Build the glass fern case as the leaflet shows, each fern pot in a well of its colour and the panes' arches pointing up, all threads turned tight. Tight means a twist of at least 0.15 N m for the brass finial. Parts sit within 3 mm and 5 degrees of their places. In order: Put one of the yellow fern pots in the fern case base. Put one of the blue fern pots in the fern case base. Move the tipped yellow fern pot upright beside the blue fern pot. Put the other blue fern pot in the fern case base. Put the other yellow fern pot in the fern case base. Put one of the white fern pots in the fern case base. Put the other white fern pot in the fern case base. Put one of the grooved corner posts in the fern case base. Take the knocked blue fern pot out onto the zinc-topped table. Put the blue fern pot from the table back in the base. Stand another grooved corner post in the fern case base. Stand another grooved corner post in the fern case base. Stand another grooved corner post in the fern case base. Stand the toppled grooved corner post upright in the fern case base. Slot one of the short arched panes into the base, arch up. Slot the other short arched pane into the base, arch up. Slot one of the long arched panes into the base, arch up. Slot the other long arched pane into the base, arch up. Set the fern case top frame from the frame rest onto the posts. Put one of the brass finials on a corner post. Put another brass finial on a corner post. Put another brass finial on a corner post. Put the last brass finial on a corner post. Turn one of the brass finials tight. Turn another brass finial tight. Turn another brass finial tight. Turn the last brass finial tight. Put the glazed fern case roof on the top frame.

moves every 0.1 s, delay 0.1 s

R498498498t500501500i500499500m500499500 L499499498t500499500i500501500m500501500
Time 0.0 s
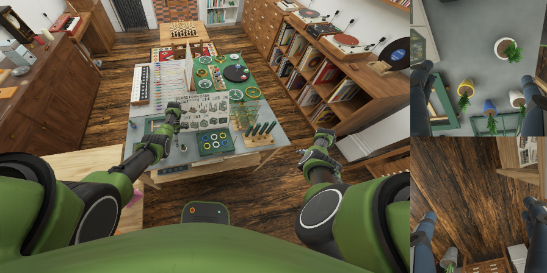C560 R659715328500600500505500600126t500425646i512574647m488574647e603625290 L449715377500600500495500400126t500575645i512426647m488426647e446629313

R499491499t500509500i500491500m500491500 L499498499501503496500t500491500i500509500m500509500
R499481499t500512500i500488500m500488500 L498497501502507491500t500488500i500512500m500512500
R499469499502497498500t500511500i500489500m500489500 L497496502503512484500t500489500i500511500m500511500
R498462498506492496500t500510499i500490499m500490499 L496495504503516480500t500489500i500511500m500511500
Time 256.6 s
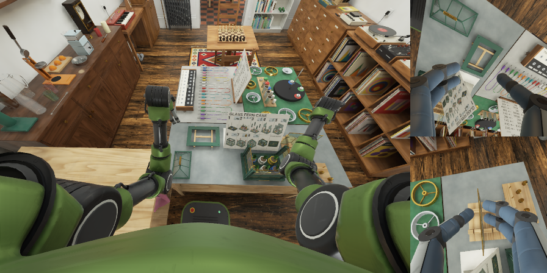C559 R673663374560579493489500401013t500484645i512514646m488515647e588634291 L457640364513598512462494592055t500536645i512464647m488464646e448649282

R499531499e500526501 L499532499e500528497
R499529499e500526501 L499530499e500528498
R499526498e500526501 L499528498e500527500
R499525498e501526501 L499526498e500527501
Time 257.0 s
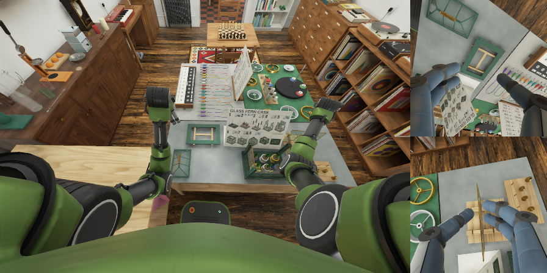C559 R673664374560579493489500401013t500484645i512514646m488515647e588634291 L457641364513598512462494592055t500536645i512464647m488464646e447649281

R499525498e501526501 L498525498e500527502
R499526499e501526502 L498527499e500527501
R499525499e501526502 L499526499e500527502
R499526499e500526502 L499528499e500527501
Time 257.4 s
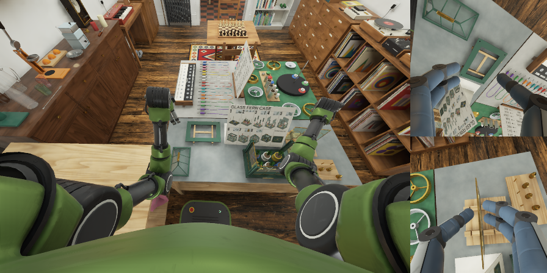C559 R673664374560579493489500401013t500484645i512514646m488515647e588634291 L457641364513598512462494592055t500536645i512464647m488464646e447649281

R498525499e500526502 L499526499e500527502
R499526499e500526501 L499526499e500527502
R498523499e501526502 L499524499e500526504
R499518499e501524502 L499519499e501523506
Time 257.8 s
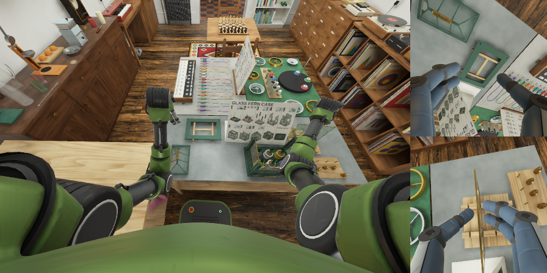C559 R673664374560579493489500401013t500484645i512514646m488515647e588634291 L457641364513598512462494592055t500536645i512464647m488464646e447649281

R499510499e501515502 L499511499e501515505
hold
hold
hold
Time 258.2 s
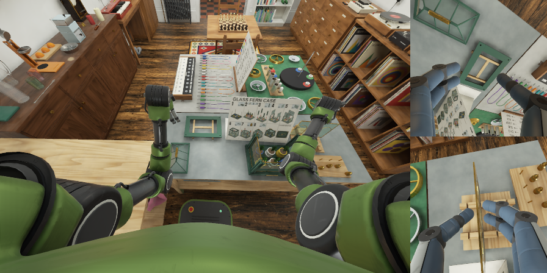C560 R673662374560579493489500401013t500484645i512514646m488515647e588634291 L457639364513598512462494592055t500536645i512464647m488464646e448649283

R498506499
R498513501
R497521501
R498524501501500500500
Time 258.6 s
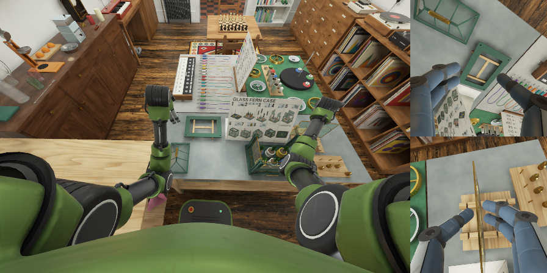C559 R673664375560579493489500401013t500484645i512514646m488515647e588634291 L457639364513598512462494592055t500536645i512464647m488464646e448649283

R498523500
R498518499
R499511498
hold
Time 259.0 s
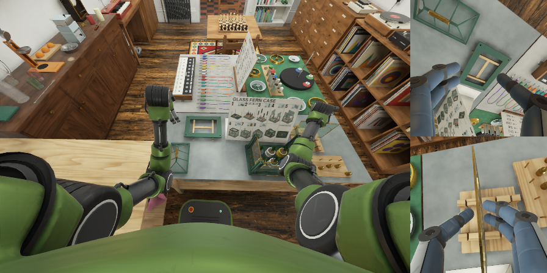C559 R673672375560580493489500401013t500484645i512514646m488515647e588634290 L457639364513598512462494592055t500536645i512464647m488464646e448649283

R499500499
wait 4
R499498499
hold
hold
R499498499t500504500i500496500m500495500
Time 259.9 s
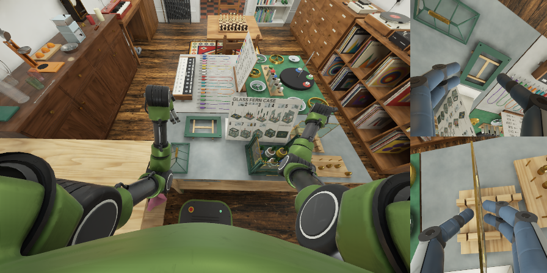C559 R673673375560580493489500401013t500484645i512514646m488515647e587635290 L457640364513598512462494592055t500536645i512464647m488464646e448649283

hold
Rt500504500i500496500m500495500
Rt500504500i500496500m500495500
Rt500504500i500496500m500495500
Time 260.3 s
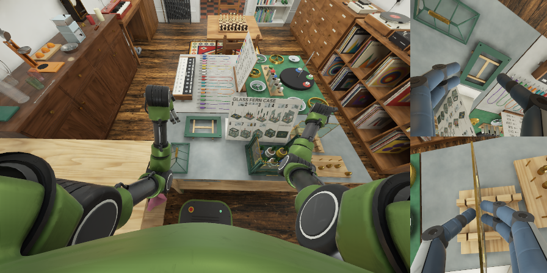C559 R673673375560580493489500401005t500488645i512511646m488510647e587635290 L457640364513598512462494592055t500536645i512464647m488464646e448649283

Rt500504500i500496500m500495500
Rt500499500i500495500m500499499
Rt500504498i500497499m500495498
Rt500512494i500492496m500489495
Rt500521489i500487493m500484492
Rt500521488i500486492m500483491
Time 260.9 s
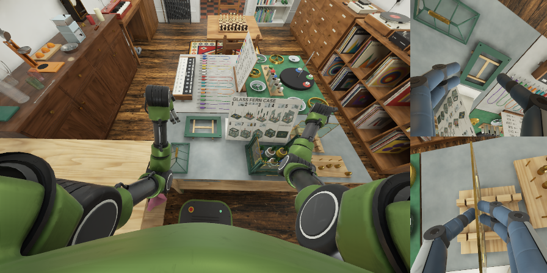C559 R673673375560580493489500401000t500491645i512506646m488507647e587635290 L457640364513598512462494592055t500536645i512464647m488464646e448649283

Rt500520489
Ri500486493
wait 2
R499490499
R499481499
R499466499
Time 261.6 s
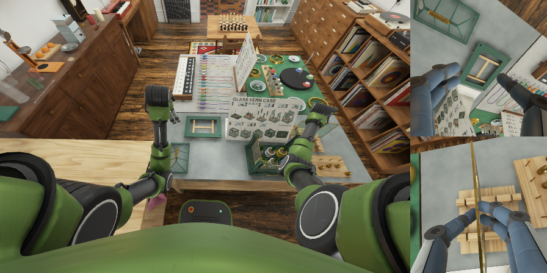C559 R673672375560580493489500401000t500492644i512506646m488507646e587634290 L457640364513598512462494592055t500536645i512464647m488464646e448649283

R499455499
R498442498
R497435496
R495430493
